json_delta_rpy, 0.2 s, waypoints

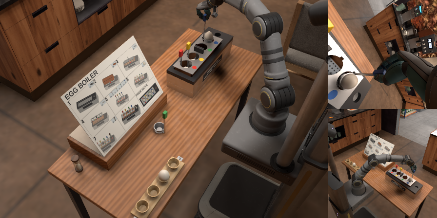R 539 -315 259, -5 -32 -95, 100 1 -5, 9, tips 13 28 104, 18 50 105, 4 50 105. Base. Camera -34 925 1180, 35 -54 -77, -84 -54 -1

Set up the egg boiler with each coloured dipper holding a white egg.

{"arm": {"position": {"x": -0.6, "y": -1.4, "z": -36.3}, "rotation": {"roll": -0.2, "pitch": 0.4, "yaw": -0.4}, "grip": 0.00, "thumb": {"thumb_x": 0.5, "thumb_y": 12.9, "thumb_z": -4.3}, "index": {"index_x": -0.5, "index_y": -7.7, "index_z": -2.8}, "middle": {"middle_x": -0.3, "middle_y": -4.4, "middle_z": -1.7}}, "base": {"forward": 0.2, "left": 0.0, "turn_left": 0.0}}
